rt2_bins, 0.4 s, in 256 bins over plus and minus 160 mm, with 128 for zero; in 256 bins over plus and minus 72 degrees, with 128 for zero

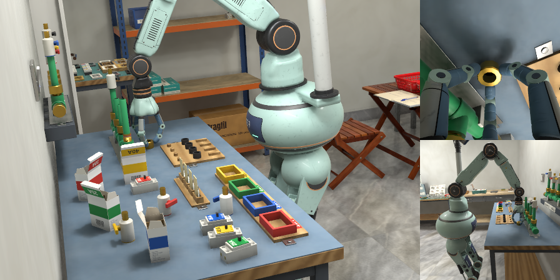R 470 2 26, 0 1 -100, -55 83 1, 33, tips 0 -25 146, 20 12 146, -22 13 146. Base. Camera 714 1767 574, -24 -92 -30, -96 27 -8

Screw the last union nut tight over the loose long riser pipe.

0 128 128 133 128 128 128 222 128 128 128 128 128 128 128 128 128 128 128 128
